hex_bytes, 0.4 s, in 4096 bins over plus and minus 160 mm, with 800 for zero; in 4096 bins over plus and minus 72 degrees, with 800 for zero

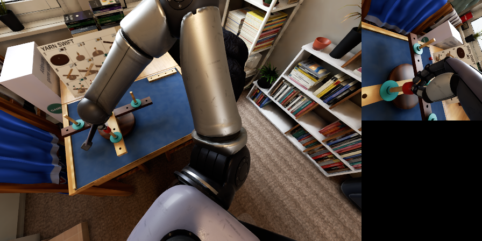R -293 441 233, 6 99 9, -91 1 42, 1, tips 13 34 103, 20 47 104, 5 47 104, -8 34 54. Base. Head -52 59. Camera 668, 0 86 51, 100 0 0

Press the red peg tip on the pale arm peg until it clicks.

81B7E88A5800800800DCA7F27A182780082581680A833818800800826800800800800800
